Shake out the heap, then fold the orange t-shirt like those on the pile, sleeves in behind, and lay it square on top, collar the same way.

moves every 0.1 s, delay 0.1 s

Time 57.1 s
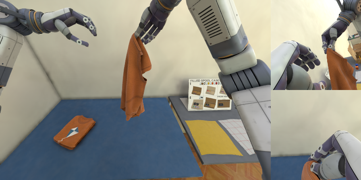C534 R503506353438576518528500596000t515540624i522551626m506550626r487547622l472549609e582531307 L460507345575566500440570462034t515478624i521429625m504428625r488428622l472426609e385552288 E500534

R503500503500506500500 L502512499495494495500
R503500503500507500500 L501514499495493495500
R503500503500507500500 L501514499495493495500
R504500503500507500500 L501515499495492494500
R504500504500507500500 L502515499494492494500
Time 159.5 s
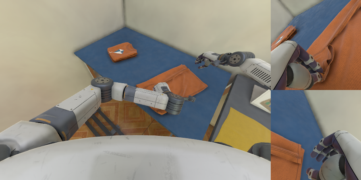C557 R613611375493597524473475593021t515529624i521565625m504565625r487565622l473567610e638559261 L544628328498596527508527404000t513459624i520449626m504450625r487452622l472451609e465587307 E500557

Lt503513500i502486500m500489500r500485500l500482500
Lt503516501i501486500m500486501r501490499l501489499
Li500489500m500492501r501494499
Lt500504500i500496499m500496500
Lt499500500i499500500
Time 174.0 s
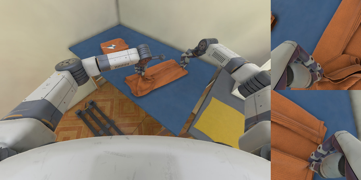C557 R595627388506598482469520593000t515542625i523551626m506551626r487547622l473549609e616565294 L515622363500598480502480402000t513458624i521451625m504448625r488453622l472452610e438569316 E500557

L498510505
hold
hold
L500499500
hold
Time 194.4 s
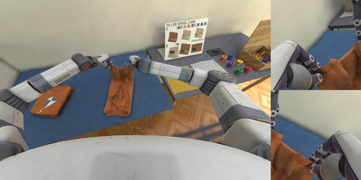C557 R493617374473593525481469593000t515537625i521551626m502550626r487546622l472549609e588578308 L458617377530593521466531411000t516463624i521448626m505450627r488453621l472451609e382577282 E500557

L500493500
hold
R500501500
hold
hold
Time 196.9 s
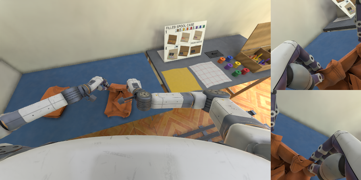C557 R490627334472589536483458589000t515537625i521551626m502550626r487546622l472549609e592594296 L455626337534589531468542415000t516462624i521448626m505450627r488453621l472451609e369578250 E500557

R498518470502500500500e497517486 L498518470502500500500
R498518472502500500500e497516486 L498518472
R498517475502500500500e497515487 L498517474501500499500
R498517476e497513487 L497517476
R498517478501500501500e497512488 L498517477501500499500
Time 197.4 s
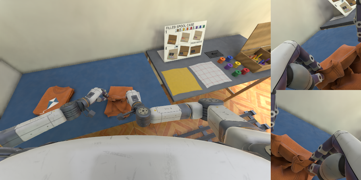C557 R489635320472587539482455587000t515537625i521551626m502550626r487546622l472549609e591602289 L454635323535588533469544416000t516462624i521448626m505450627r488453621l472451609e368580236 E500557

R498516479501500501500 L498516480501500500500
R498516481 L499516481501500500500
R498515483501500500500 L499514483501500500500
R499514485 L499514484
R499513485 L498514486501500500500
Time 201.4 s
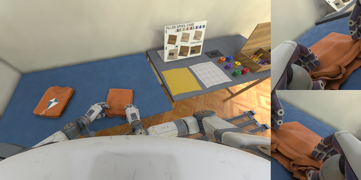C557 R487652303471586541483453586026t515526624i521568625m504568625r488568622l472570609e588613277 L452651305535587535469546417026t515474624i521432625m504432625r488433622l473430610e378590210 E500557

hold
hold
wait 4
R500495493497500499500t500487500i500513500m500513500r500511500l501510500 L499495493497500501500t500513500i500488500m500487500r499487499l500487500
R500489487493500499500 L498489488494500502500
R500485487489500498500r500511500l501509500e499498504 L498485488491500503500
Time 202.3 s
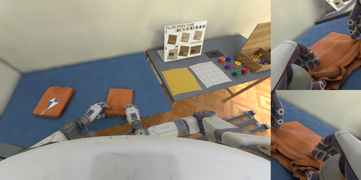C557 R488650301471587539482455587038t515521624i521574625m504574625r488573622l473575609e588613277 L452650304535588533469544416038t515479624i521427625m504426625r488426622l472423610e377589210 E500557

R500485493488500497500l500505500e498496509 L498484494489500504500i500496500r500496500
R499484499486500497500e496494512 L499483499486500505500
R499483502485500497500 L499484502485500506500
R500485503485500497500 L499486502486500506500
R500487502486500497500 L500488501487500505500
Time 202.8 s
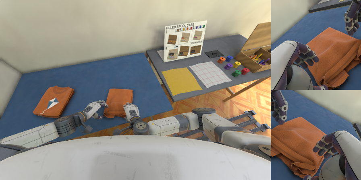C557 R488643298475595519481476595052t515513624i521580625m504580625r488581622l473582609e586611280 L451642301527595514466523409052t515486624i521420625m504420625r487419621l472417610e365572228 E500557

R500490501488500498500 L500490501488500504500
R499493501491500498500 L501493501490500503500
R499496501495500499500 L500496501
hold
hold
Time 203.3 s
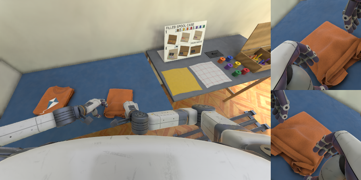C557 R487639298478598503481492598052t515513624i521580625m504580625r488581622l473582609e584610284 L451639301522598499465507406052t515487624i521420625m504420625r487419621l472417610e364568237 E500557

R501500500500500500500
hold
hold
R500500503t500504500i500498500m500499500r500497500l500497500 L501500503t500496500i500501500r500503500l500503500
R500499506499500500500t501512500i500494500m500497500 L501499506499500500500t501489499i500505500m500502500
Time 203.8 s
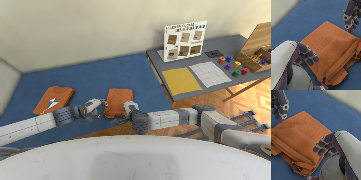C557 R488639298478598503480492598052t515513624i521580625m504580625r488581622l473582609e585609284 L451639301522598499465507406052t515486624i521420625m504420625r487419621l472417610e364568237 E500557

R500498509t500505500i500498500m500499500l500498500 L501498508t500495500i500502500m500501500
R500498510t501512498i500493499m500496499 L501498510t500490499i500506500m500504500
R500498511t499496500i500501500m500499500e501494507 L501499511t499504501i499500500m500502500
R501498511499500500500 L501499512499500501500i500499500
R501499513 L501498514i500498500
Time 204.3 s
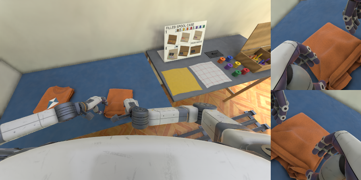C557 R488638303478598502480493598039t515522624i521575625m504577625r488578622l473580609e585608286 L451638305522598499465506406040t515479624i521424625m504423625r487422622l472420610e365571239 E500557

R501499516499500500500 L502498516
R501499518499500499500 L502498517499500500500
R501498520 L503498519498500500500
R500498522498500500500 L502499522498500501500
R501498524498500500500 L502499524
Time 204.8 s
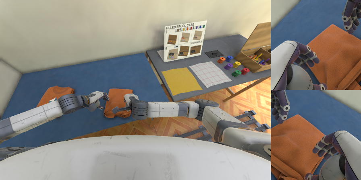C557 R488638311479598500480495598045t515517624i521577625m504578625r488578622l473580609e586605289 L452637314521598496465504406045t515483625i521423625m504423625r487422622l472420610e367576243 E500557

R501499525498500500500e502490510 L502499525498500501500
R502499526498500500500e502489510 L502500526
R502500528498500500500e501490509 L503500528498500501500
R502500530498500499500e500491509 L503500530
R502502532498500499500e498491509 L503501533498500501500
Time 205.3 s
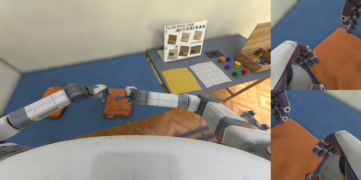C557 R489637324479598497480499598045t515517624i521577625m504578625r488578622l473580609e587600293 L453637326519598493465500406045t515483625i521423625m504423625r487422622l472420610e372583252 E500557

R501503535e498491509 L503504534
R502505536498500500500e497492508 L503506535498500500500
R502507535e496493508 L503508534
R502508531498500500500e495494507 L503508531499500501500
R502510525e495496505 L503510526499500501500
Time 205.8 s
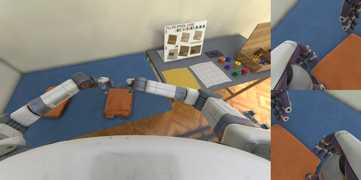C557 R490640340480598493480503598045t515517624i521577625m504578625r488578622l473580609e585596297 L455639343519598490465497406045t515483625i521423625m504423625r487422622l472420610e379590263 E500557

R501510518499501500500 L502510518499500501500
R501511511 L500511512499500501500
R500512506499500500500 L500512506
R501514503 L500514503
R500515502 L501515501
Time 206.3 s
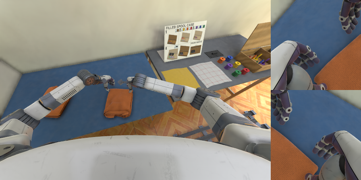C557 R490645347481598491480505598045t515517624i521577625m504578625r488578622l473580609e583596298 L456645350518598488465495407045t515483625i521423625m504423625r487422622l472420610e385594269 E500557

R500516501 L500516502
R500516501 L500515501
R500515501 L500515501
R500513500 L500513500
R500512500 L500512500
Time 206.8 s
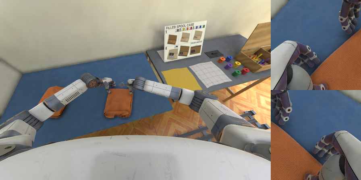C557 R490653348481598491480505598045t515517624i521577625m504578625r488578622l473580609e582598297 L456652351518598488465495407045t515483625i521423625m504423625r487422622l472420610e387596269 E500557

R501511501 L499511500
R500509501 L500510500
R500506500t500499500
Lt500501499
hold
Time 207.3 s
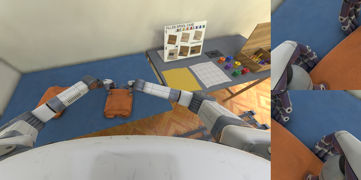C557 R490657348480598491480505598046t515517624i521577625m504578625r488578622l473580609e581600296 L455656351518598488465495407046t515483625i521423625m504423625r487422622l472420610e388598269 E500557

hold
Lt501501500
Rt500499501
Rt500504500i500495500m500495500r500494500l500496500 Lt500496501i500505500m500505500r500505500l500503500
hold
R500501499t500505500i500495500r500494499l500496500 L500501499t500496500i500505500m500505500r500505500l500504500
R500501498i500495500m500495500r500494499l500496500 Lt500495500i500505500m500505500r500505500l500503500
Rt500504500i500495500r500494500l500496500 L499502498t500495500i500505500m500505500r500505500l500504500
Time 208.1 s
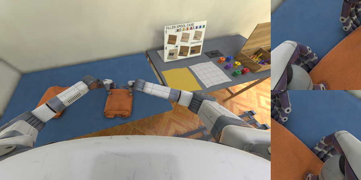C557 R490657348481598491480505598039t515519624i521573625m504573625r488572622l473576609e581600296 L455656351517598488465495407039t515482625i521428625m504427625r487427622l472423610e388598269 E500557

R501501499t500505500i500495500m500495500l500496500 Li500505500m500505500r500505500l500504500
R501501499t500505500i500495500m500495500r500496500l500495500 L499502498t500495500i500505500m500505500r500505500l500504500
R501501498t500505500i500495500r500495500l500495500 Lt500494500i500505500m500505500r500505500l500504500
Rt500506500i500495500m500495500r500495500l500495500 L499502498t500494500i500505500m500505500r500505500l500505500
R500501499t500506500i500495500m500495500r500495500l500495500 Lt500493500i500505500m500505500r500505500l500505500
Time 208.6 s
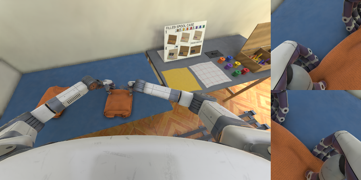C557 R490657347480598491480505598027t515523625i521566625m504566625r488565622l473569609e582601295 L455656350517598488465495407028t515478625i521435625m504435625r487434622l472429610e388598268 E500557

R500501499t499506500i500494500m500495500r500495500l500495500 L499502498t500493499i500506500m500505500r500505500l500506500e497497500
R500502499t499507499i500494500m500495500r500495500l500495500e501498501 L499502499t500492499i500506500m500505500r500505500l500506500
R500502499t499507499i500494499m500495500r500495500l500495500 L499502499t500492499i500506499m500505500r500505500l500506500
R500502499t500508499i500493499m500495500r500495500l500495500 L499502499t500496500i500507500m500505500r500505500l500506500
R500502498i500493500m500495500r500495500l500495500 L499502498t500499500i500507500m500506500r500505500l501506500
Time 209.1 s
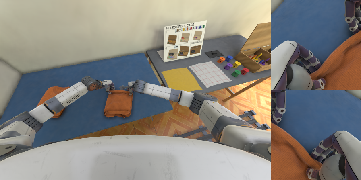C557 R490657346480598491480505598015t515529625i521559626m504559625r488557622l472561609e582600295 L455656349517598488465495407016t515472625i521441626m504442626r487442622l472438610e387597268 E500557

Rt500507500m500495500r500494500l500495500 L499502498i500507499m500506499r500505500l501506500
R501502498t499502499i500492499m500494499r500494500l500494500 L498502498i500509498m500506499r500505500l500506500
Ri500491497m500494499r500494500l500494500 Li500508498m500506499r500506500l500506499
Rm500493499l500494500 Lm500506499r500505500l500506499
Rt499503499i500496499 Lt499495499i499503499m500501499
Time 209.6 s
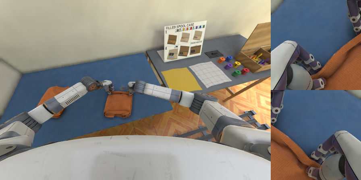C557 R491656345480598491480505598008t516530625i521553626m504553626r487549622l472553610e583600295 L455656348518598488465495407009t516472625i522448626m504448626r487450622l472447610e386597267 E500557

R500502500t500510498i499496499m500499499r500499499 Lt500482496i498509497m500504498
Rt501523493i498489496m501496497 Lt502470490i498515494m501507496
Rt503534487i498482492m501492495 L499502500t503463485i498519491m501510495
Rt503535485i498480491m501491495 Li499519491
Rt503535485
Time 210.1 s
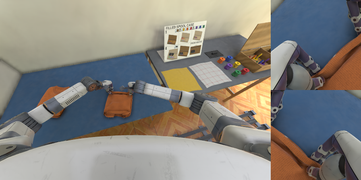C557 R491656345480598491480505598004t516532625i520551626m504551625r487547622l472549609e583600295 L455656348518598488465495407003t515469625i518451625m505450625r487453622l472451609e386597267 E500557

Rm500490495 Lt504466485m500510495
Rt503535484i498479490
Rm500489495 Lm500511495
Rt503535484m502489495
Lt504465484
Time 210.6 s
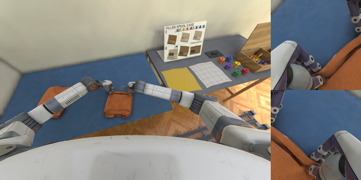C557 R491656345480598491480505598003t516533625i522551626m502551626r487547622l472549609e583600295 L455656348518598488465495407002t516467625i521451625m503450626r487453622l472451609e386597267 E500557

Rt503536484i497479490
Lm503511494
Rm501488494
hold
hold
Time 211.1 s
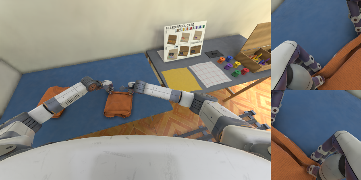C557 R491656345480598491480505598003t516533625i521551626m505551626r487547621l472549609e583600295 L455656348518598488465495407002t516468625i521451625m502451626r487453622l472451609e386597267 E500557

hold
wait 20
R500496500501500500500 L498497500
R500490499 L499491499501500500500
R500486499502500500500 L499485499
R500484499502500500500 L499483499502500499500
